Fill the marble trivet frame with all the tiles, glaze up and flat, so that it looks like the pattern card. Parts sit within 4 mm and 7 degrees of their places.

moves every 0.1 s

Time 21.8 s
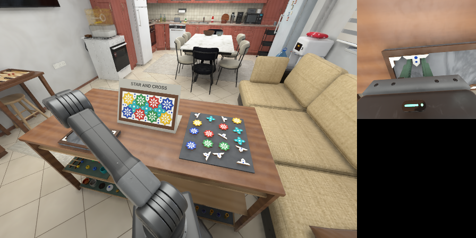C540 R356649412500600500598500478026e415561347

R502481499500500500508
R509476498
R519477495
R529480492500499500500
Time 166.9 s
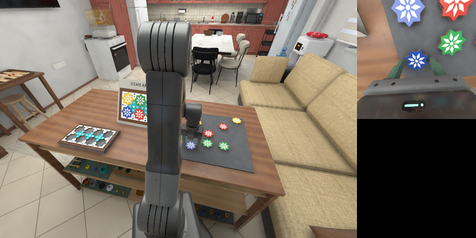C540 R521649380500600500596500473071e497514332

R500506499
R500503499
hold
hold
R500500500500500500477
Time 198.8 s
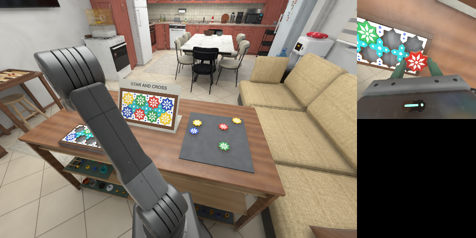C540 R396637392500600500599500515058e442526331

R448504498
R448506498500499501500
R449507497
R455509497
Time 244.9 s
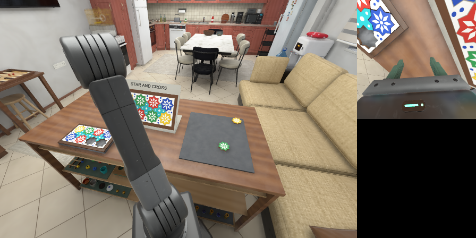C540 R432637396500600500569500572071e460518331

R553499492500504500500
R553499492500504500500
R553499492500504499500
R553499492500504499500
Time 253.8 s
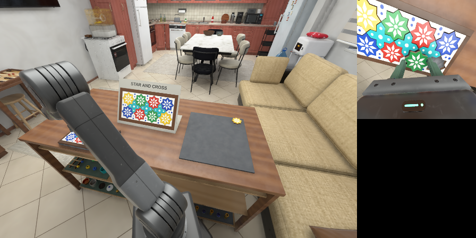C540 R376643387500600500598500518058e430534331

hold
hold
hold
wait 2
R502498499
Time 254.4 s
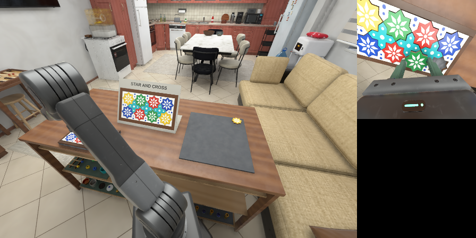C540 R376644387499600500598501518058e430534331

R503498499
hold
R502499500500501500500
R501499499
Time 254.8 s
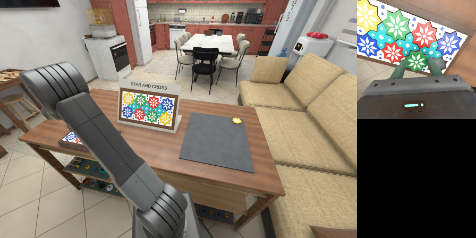C540 R376644387499600500599501517058e430534331

hold
R500500499
R500502499
R500503499
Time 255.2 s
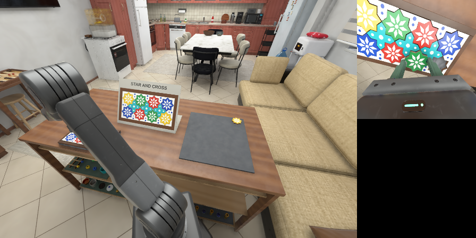C540 R376645387500600500599501517058e430534331

R501503499501499501500
R501502499
R501501499500500500500
R501502499
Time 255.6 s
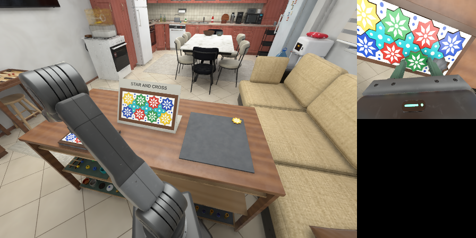C540 R376646387499600500598501518058e430535331

R501503500
hold
R501500499
R501499499
hold
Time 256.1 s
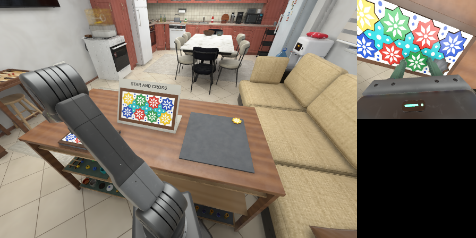C540 R376647387499600500598501517058e429535332

hold
R501499500500500500510
R501499500500500500508
hold
hold
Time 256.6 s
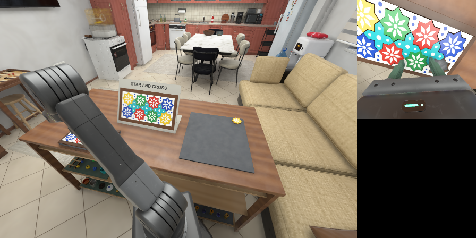C540 R376647387499600500598501517066e429535332

R501499499
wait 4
R501490499
R503482499500500500505
R510480499
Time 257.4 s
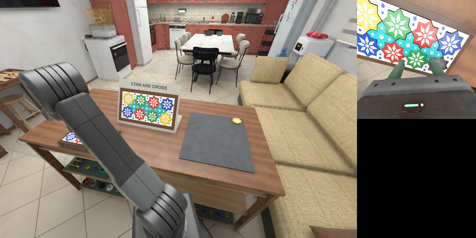C540 R376643387499600500598501517066e431534331

R519483499
R530486499
R539490498
R546494499
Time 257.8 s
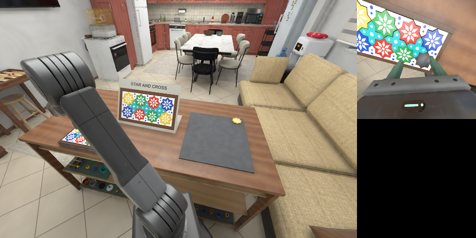C540 R388637386499600500598501517071e439527328

R551497499500499500500
R554498500
R554498500
R553497500
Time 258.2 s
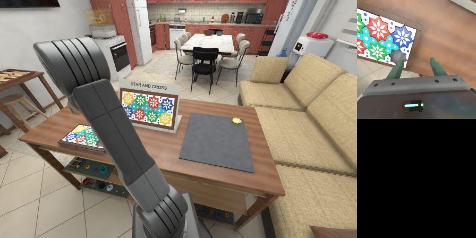C540 R411637386499600500598501518071e452519327

R553497501
R554497502
R554497503
R553497504500499499500
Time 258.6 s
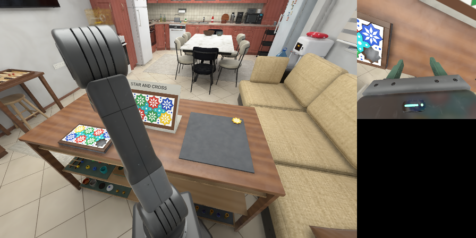C540 R434636387499600500598501518071e463515325

R553498505
R553497505
R553497505
R553497506
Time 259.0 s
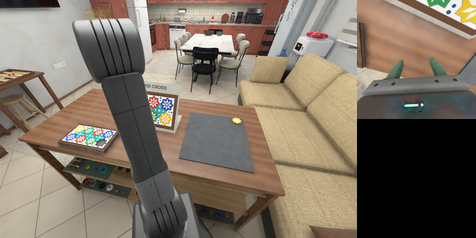C540 R458635390499600500598501519071e473512324

R552497508
R552497508
R553498508500499500500
R553498509
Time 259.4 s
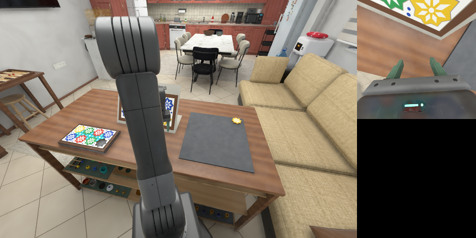C540 R481634393498600500598502520071e482512326

R552498510
R551498511
R551498512
R552498513
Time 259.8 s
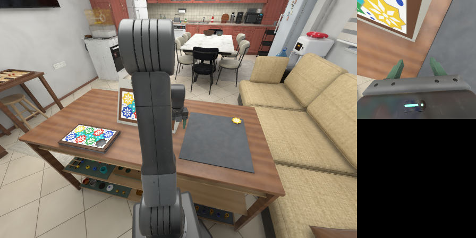C540 R504633398498600500598502520071e490513330

R552498513
R551499513500499499500
R550499514
R550499515
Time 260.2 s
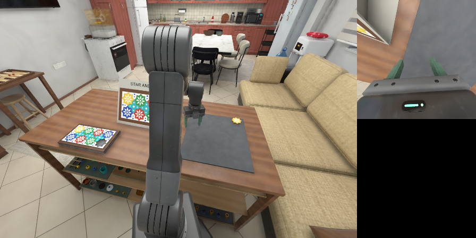C540 R526633404498600499598502521071e499516337

R550500515501500499500
R550500515
R550500516
R550500517500500499500
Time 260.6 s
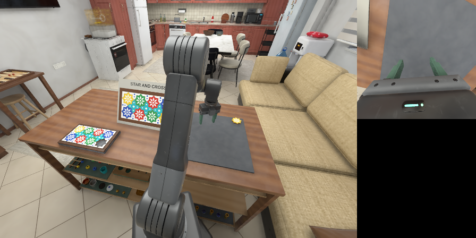C540 R549633411499600500598501521071e510522345

R549501517
R548502517
R548502518500499499500
R548504519
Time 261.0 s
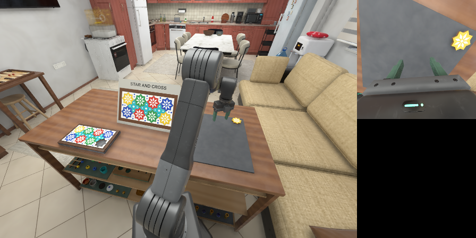C540 R571634419499600499598501522071e521532354

R548508519
R547511520
R546514520
R540515518
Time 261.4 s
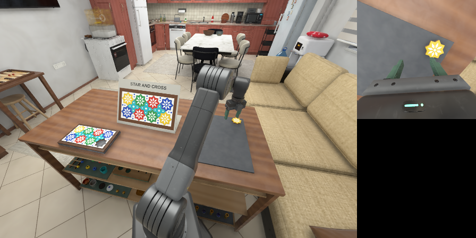C540 R592639428499600499597501522071e534548364

R533515514
R523512511501499500500
R515509507
R507504503
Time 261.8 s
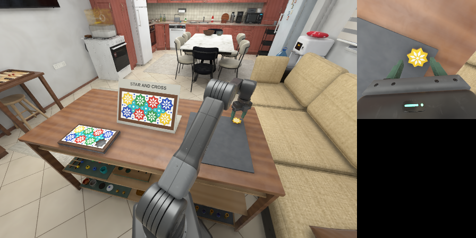C540 R603645434499600499597501523071e542561369

hold
hold
hold
hold
R498498499
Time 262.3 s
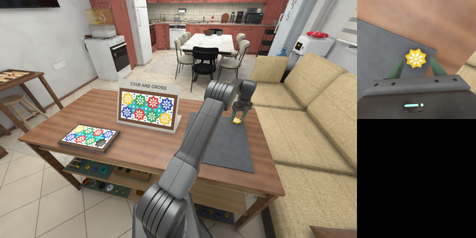C540 R604645434499600500597501523071e542562369

R497498499
hold
hold
hold
R499503499500500499500
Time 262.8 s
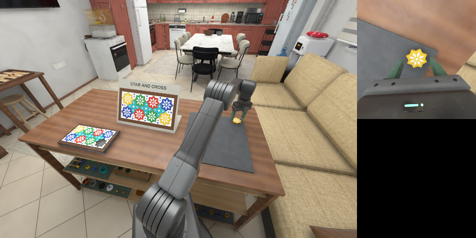C540 R603645434499600500597501523071e542561369

R500508499
R500509499
R500507499
R499505499
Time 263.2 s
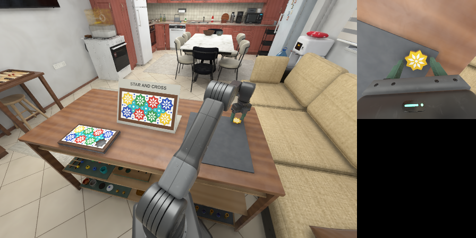C540 R603649434500600500597500523071e542563370

R499503499
R499501499
R499500499501500500477
hold
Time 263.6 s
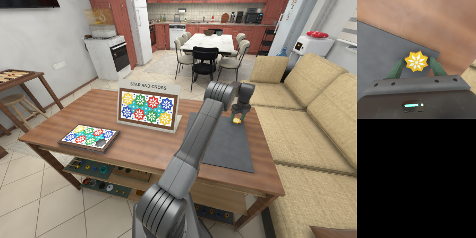C540 R603650434500600500597500523071e542563370

hold
hold
hold
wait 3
R500490499
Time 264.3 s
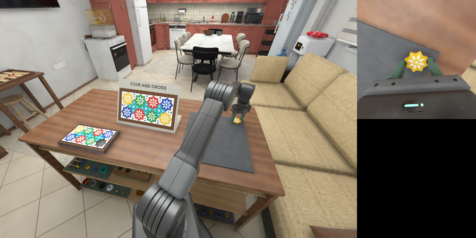C540 R603650434500600500597500523058e542563370

R498480498
R492473494
R484472490
R474474486499501500500
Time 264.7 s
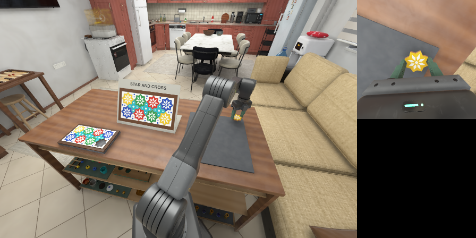C540 R600640432500600501597500523058e539555366

R466480482499501500500
R460487480
R455491478
R453493477
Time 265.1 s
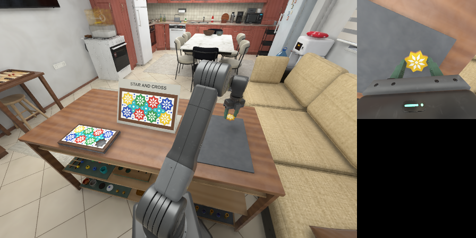C540 R583634424500600500597500522058e528539358

R452493478500501500500
R452494480
R451494480
R451495481
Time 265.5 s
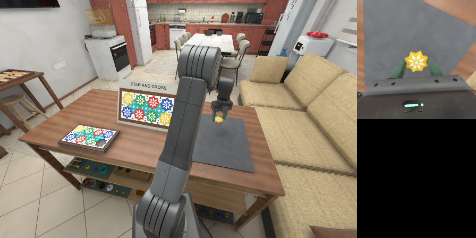C540 R562632415501600500598499521058e516526349

R451495482
R451496483
R450496483
R450496484500501501500
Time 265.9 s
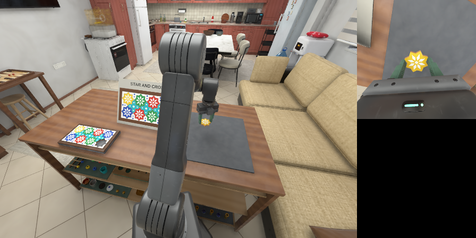C540 R540631408501600500598499521058e504519340

R450496485
R450497486
R449497486500500500500
R449498486
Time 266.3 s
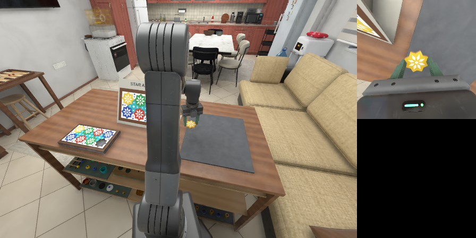C540 R518630402501600500598499520058e495514332

R449498487
R450499489
R449500489500501501500
R449500489
